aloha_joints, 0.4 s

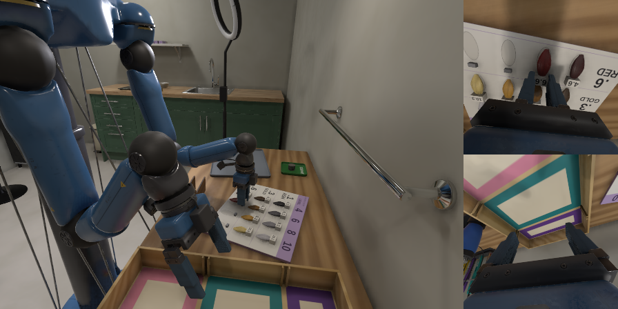R joints 15 5 137 0 -114 0, 462 -316 189, 44 -12 -89, 25 97 0, 94. L joints -13 11 102 0 -113 -4, 480 127 39, 0 0 -100, 28 96 0, 25. Torso joints 638. Base. Camera 539 -617 540, -13 91 -39, 99 15 2
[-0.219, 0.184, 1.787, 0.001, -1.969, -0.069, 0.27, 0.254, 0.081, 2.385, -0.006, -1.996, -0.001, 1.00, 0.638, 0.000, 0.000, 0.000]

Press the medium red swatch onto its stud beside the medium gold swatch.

[-0.216, 0.173, 1.717, 0.002, -1.891, -0.071, 0.12, 0.249, 0.087, 2.373, -0.010, -1.993, 0.002, 1.00, 0.638, 0.000, 0.000, 0.000]
